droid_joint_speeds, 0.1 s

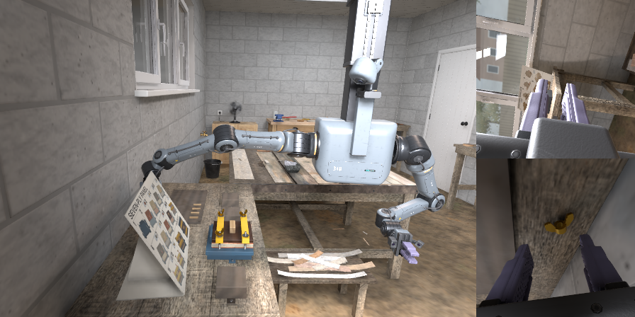R joints 110 59 119 49 23 47 -80, 111 -922 60, -41 -23 -88, 49 -87 0, 55. L joints -29 35 -54 127 61 8 -87, 327 171 19, 100 0 -1, -1 -1 -100, 20. Torso joints 319. Base. Camera 1318 -353 597, -96 -12 -24, -13 99 3

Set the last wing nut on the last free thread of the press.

[-0.14, 0.23, 0.18, -0.40, -0.02, 0.18, -0.02, 0.41, 0.00, 0.00, 0.00, 0.00, 0.00, 0.01, 0.00, 0.79, 0.001, 0.000, 0.000, 0.00]
